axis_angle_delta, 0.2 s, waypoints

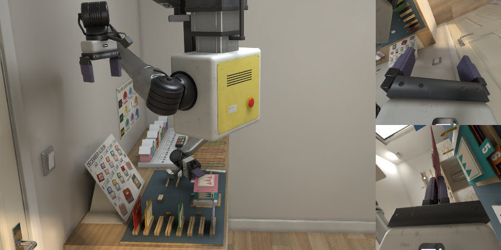R 258 -214 110, -94 27 -21, 15 -23 -96, 5. L 140 391 671, -3 -1 -100, -1 100 -1, 94. Base. Camera -829 1178 855, 61 -74 -27, -78 -63 -3

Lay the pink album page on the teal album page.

right position: 0.0 0.0 -0.5; rotation: -0.96 0.07 -0.26 0.4; gripper: 0.0
left position: 0.0 0.0 0.0
base: 0.0 0.0 0.0
